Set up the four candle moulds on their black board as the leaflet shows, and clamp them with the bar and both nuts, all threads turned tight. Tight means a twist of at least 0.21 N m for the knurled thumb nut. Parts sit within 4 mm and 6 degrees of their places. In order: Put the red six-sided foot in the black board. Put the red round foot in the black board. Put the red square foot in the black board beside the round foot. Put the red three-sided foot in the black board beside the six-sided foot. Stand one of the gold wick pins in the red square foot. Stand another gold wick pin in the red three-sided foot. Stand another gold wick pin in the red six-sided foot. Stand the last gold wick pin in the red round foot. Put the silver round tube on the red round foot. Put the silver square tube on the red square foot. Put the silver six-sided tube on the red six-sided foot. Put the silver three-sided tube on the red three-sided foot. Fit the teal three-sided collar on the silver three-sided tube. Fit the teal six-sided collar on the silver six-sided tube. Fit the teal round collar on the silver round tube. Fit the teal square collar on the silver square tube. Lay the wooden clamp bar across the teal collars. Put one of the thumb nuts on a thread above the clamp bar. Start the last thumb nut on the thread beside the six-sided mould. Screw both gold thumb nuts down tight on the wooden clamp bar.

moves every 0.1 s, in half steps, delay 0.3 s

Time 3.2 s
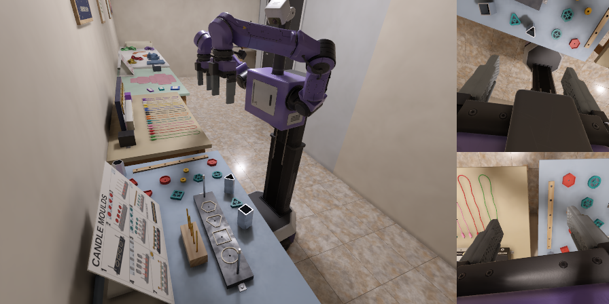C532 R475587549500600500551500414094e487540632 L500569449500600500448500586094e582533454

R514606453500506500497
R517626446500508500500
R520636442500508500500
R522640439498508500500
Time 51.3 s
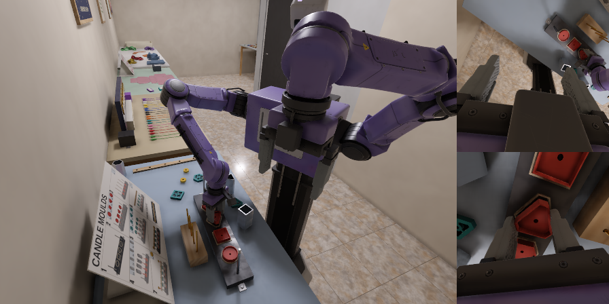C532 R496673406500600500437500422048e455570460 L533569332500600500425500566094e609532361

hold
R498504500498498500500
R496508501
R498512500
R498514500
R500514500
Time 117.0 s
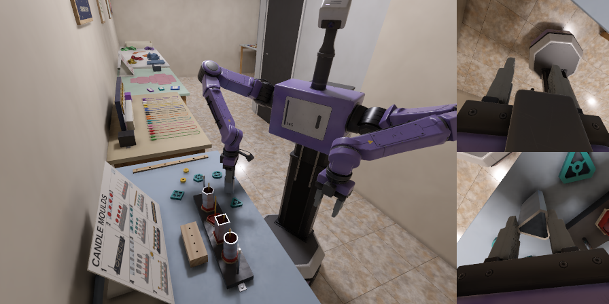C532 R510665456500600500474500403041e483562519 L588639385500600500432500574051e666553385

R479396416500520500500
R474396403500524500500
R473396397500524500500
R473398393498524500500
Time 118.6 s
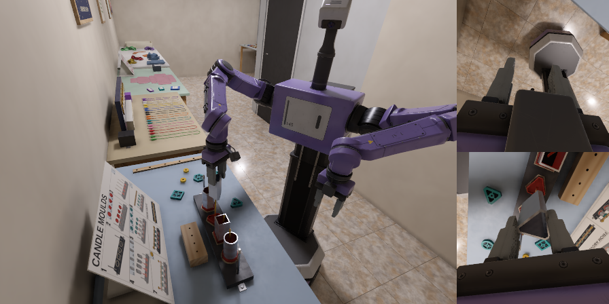C532 R497631407500600500438500422041e498556489 L588639385500600500432500574051e666553385

R500588500
R500552502
R500526502
hold
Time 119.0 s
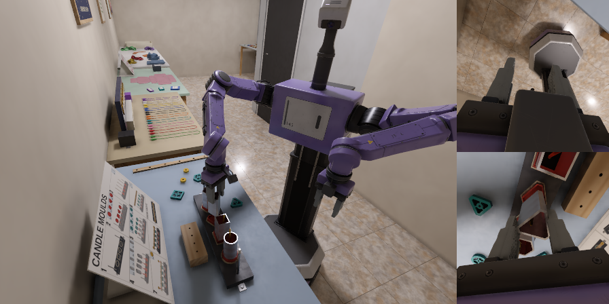C532 R496650406500600500438501422041e496566485 L588639384500600500432500574051e666553385

hold
hold
hold
hold
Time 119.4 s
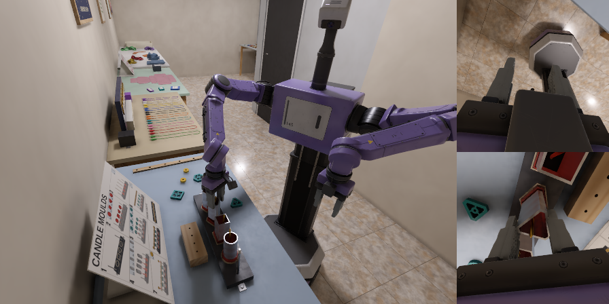C532 R496655406500600500438500422041e495569484 L588639385500600500432500574051e666553385

R500502500
R500506500
R500512500
R500514500
R500514500
R500514500
R500512500
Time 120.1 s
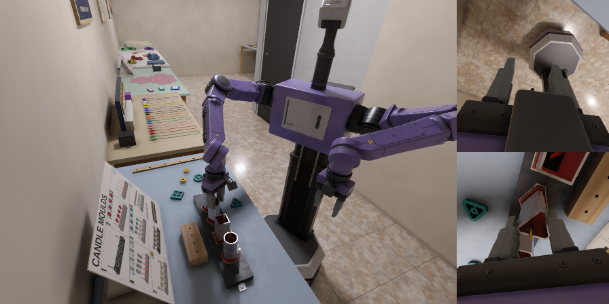C532 R496656406500600500438500422041e495570484 L588639385500600500432500574051e666553385

hold
hold
hold
R500502502500500500510
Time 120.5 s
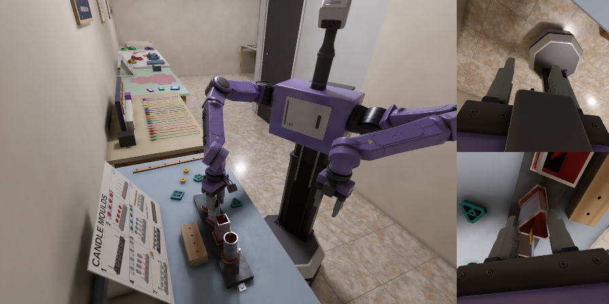C532 R496658406500600500438500422041e495571483 L588639385500600500432500574051e666553385

R500500500500500500509
hold
R500496500
R500480500e504482501
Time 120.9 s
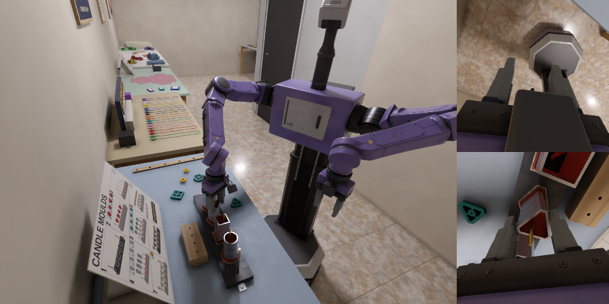C532 R496659406500600500438500422051e495571483 L588639385500600500432500574051e666553385

R501458504
R506432511
R516416522500500500507
R526422534500502500500
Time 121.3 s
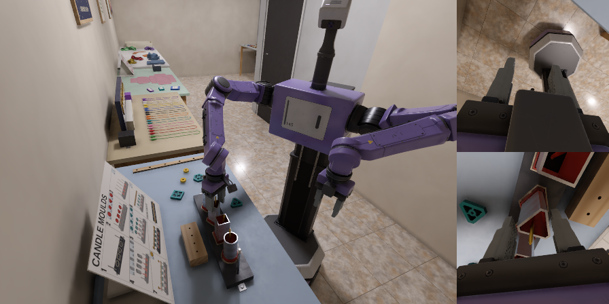C532 R496658406500600500438500422050e495571483 L588639385500600500432500574051e666553385

R535442547500504500505
R542468555
R546494563500504500504
R548530565502506500500
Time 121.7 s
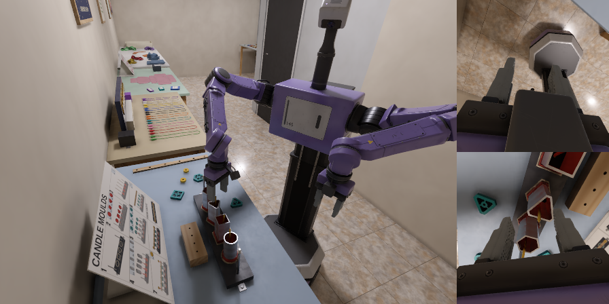C532 R498646409500600499437500422062e495563487 L588639385500600500432500574051e666553385

R549566566
R548594565502506500500
R548612563500504500504
R547618559500504500500
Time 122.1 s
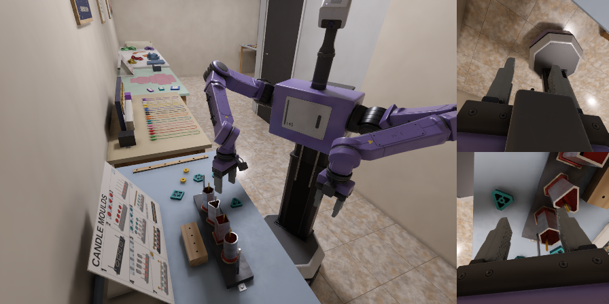C532 R506646418500600500435499424066e493558494 L588639385500600500432500574051e666553385

R542616555500504500500
R534600545
R524578532
R513548518500502498500
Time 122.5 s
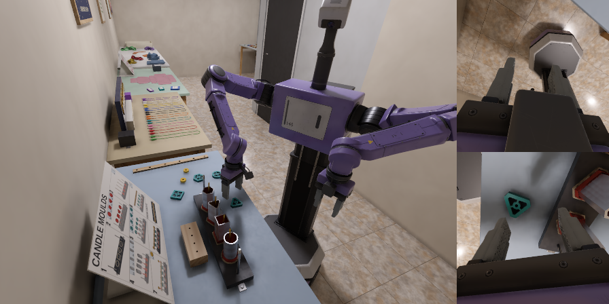C532 R513663428499600500433500425070e490563496 L588639385500600500432500574051e666553385

R508526509
hold
hold
hold
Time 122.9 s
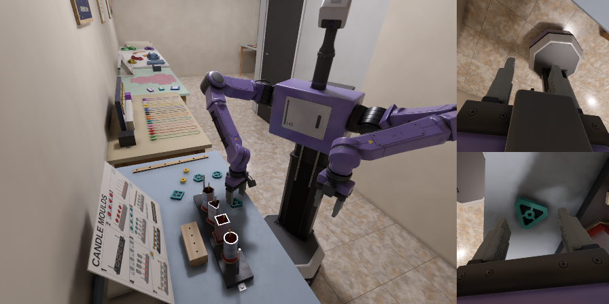C532 R517674432500600500432500426070e489568494 L588639385500600500432500574051e666553385

hold
R498514498
R498530498
R498538498
R498536498
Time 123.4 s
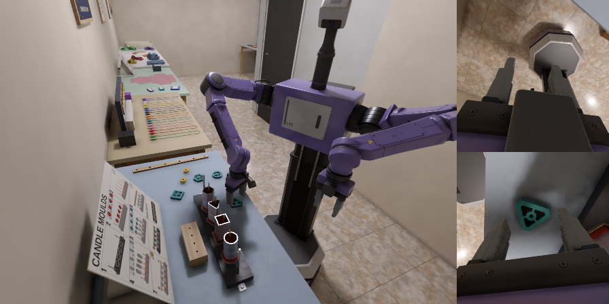C532 R517675433500600500432500427070e489569493 L588639385500600500432500574051e666553385

R498526500e506508487
Re504504491
hold
hold
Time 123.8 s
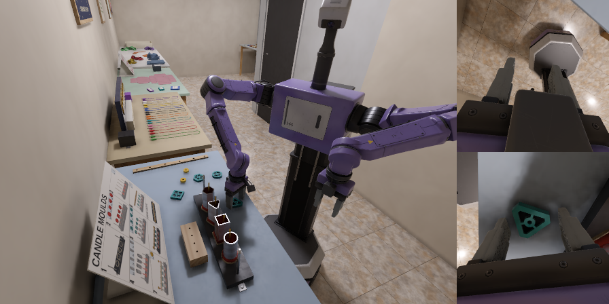C532 R516681432500600500432500427070e489572492 L588639385500600500432500574051e666553385

R500500500
R500500500498500502473
hold
hold
R500500500500500500500
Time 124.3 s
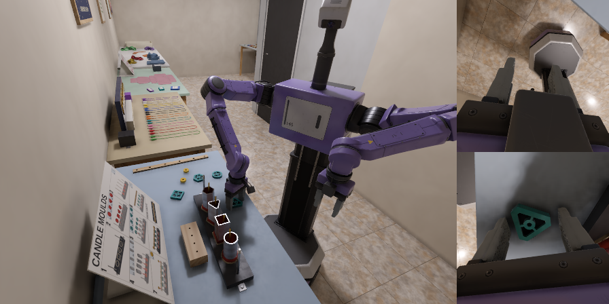C532 R516682432500600500432500427070e490573491 L588639385500600500432500574051e666553385

hold
R500500500500500500493
R500500500500500500504
hold
hold
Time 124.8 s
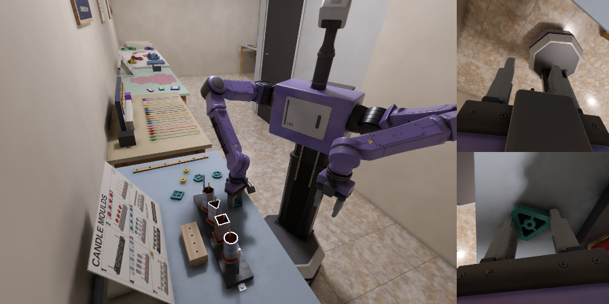C532 R516682432499600500432499427048e490572491 L588639385500600500432500574051e666553385

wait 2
R500480500
R498458498500502500500
R490428490500514500500
R482408479500526500500
R472404470500538500500
R469408463500544500500
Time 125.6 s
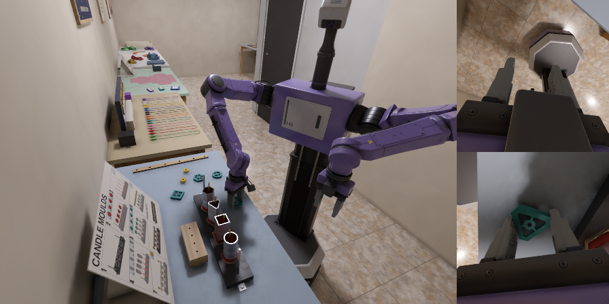C532 R516677432499600499431499428048e490570492 L588639384500600500432500574051e666553385

R465414462502548498500
R464418460500548498500
R464422460500548500500
R464426460500550500500
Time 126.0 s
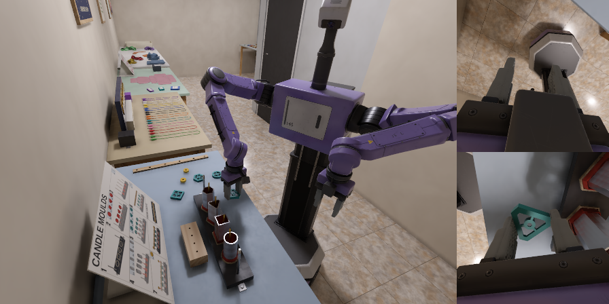C532 R512664428499600499419499442048e490565495 L588639385500600500432500574051e666553385

R464430460500550500500
R464434460500550500500
R464436458500550500500
R464438458500550500500
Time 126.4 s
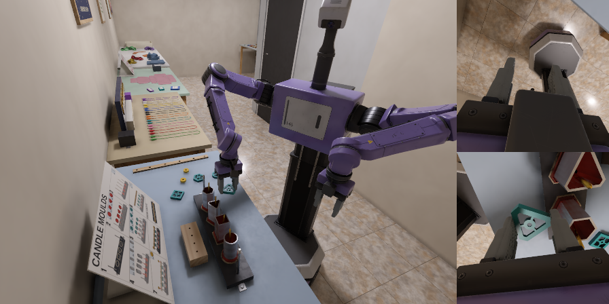C532 R506652422500600500406500465048e491561496 L588639385500600500432500574051e666553385

R464440460500548500500
R465444462500546500500
R472452468500540500500
R477464476500530500500
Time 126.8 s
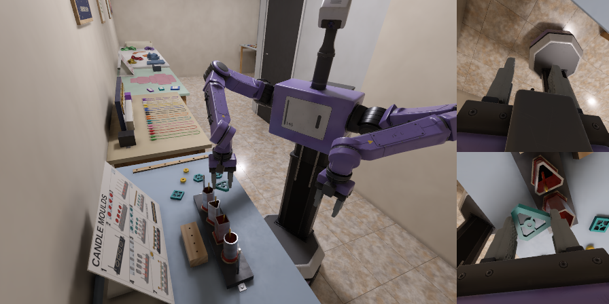C532 R501642415500600500400500491048e493558494 L588639385500600500432500574051e666553385

R487478486500518500500
hold
hold
hold
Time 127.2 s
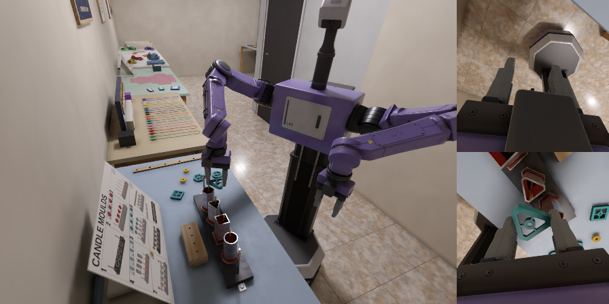C532 R496635410500600500401500512048e495557491 L588639385500600500432500574051e666553385

hold
R499516494
R498536488
R495556485500502500500
R495566483498502502500
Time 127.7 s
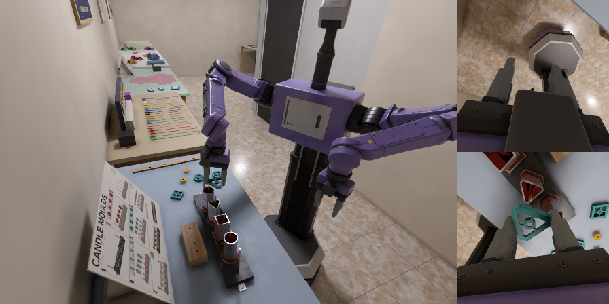C532 R496634410500600500401500515048e496557491 L588639385500600500432500574051e666553385

R496560489
R499548492
R499538496
R499534496500500500500
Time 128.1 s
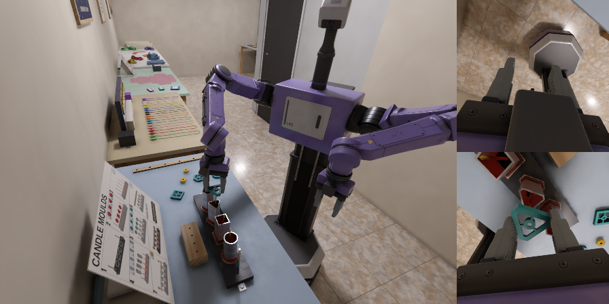C532 R495642407500600500401500515048e496561488 L588639384500600500432500574051e666553385

R496534491
R494534487
R494532489
R497528492
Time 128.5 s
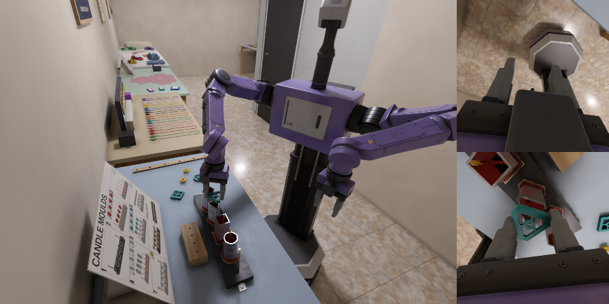C532 R495649407499600500401499515048e496564486 L588639385500600500432500574051e666553385

R498524498
R500522500
hold
hold
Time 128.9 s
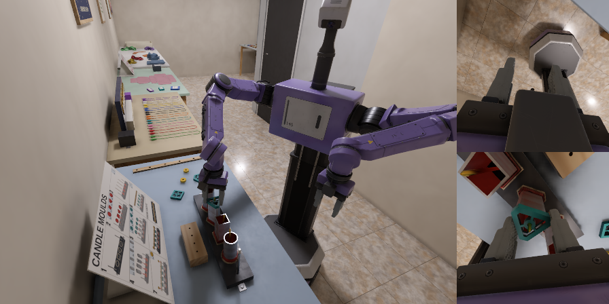C532 R494654405499600500401499515048e496569483 L588639384500600500432500574051e666553385

hold
hold
R500500500500500500510
R500500500500500500509
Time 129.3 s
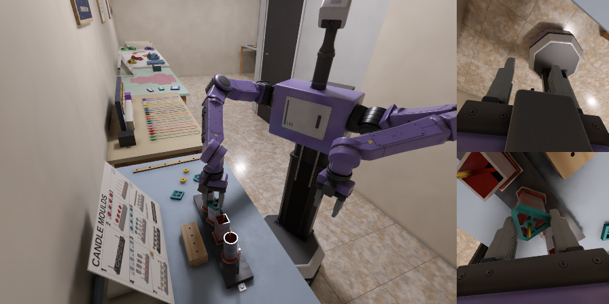C532 R494656405499600500401499515048e496569483 L588639385500600500432500574051e666553385

hold
R500496500
R500480502
R497464509
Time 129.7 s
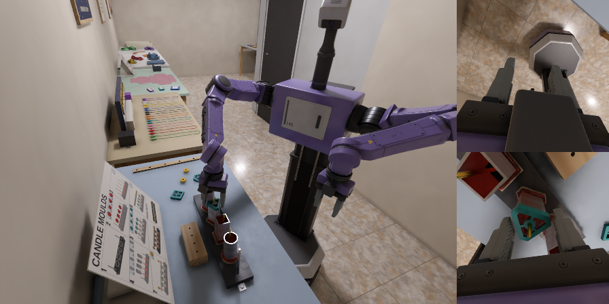C532 R494656405499600500401499515057e496570483 L588639385500600500432500574051e666553385

R492458526500498500500e493464528
R484462548500498500505
R472478582500496500500
R465494610500496500503
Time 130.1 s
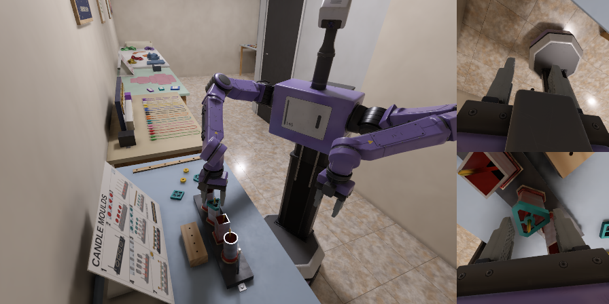C532 R494653405499600500401499515057e496568484 L588639384500600500432500574051e666553385

R459510631500494498500
R456520638502494498500
R456532640502492498500
R458544638502492500503
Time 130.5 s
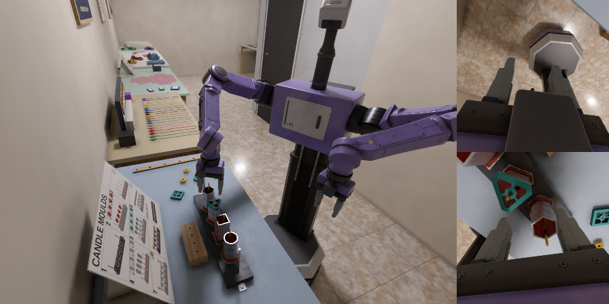C532 R490649418499600499401499513065e492562493 L588639384500600500432500574051e666553385

R459556635
R459562633502494500500
R459566633502494500500
R461568633502494500504
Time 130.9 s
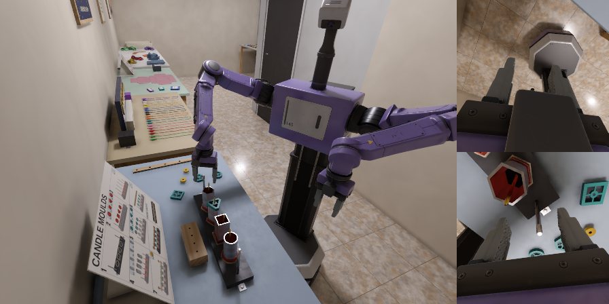C532 R483654439500600499400500509068e485561512 L588639385500600500432500574051e666553385

R461566631500494500500
R463566624500494500500
R471560599
R480554571502496500500
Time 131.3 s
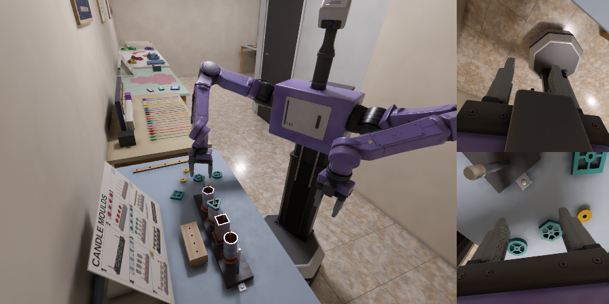C532 R476665460500600500400500506072e482565529 L588639385500600500432500574051e666553385

R489536541
Re500500502
hold
hold
